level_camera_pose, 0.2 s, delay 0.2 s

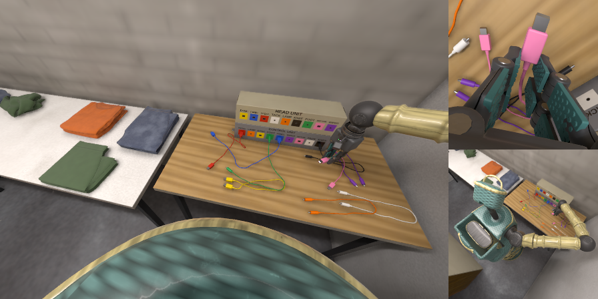R 465 554 435, 2 100 2, -35 -1 94, 17. Base. Camera 702, 0 76 65, 100 0 0
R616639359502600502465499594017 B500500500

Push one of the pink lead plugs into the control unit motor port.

R595642353499600500532500595000
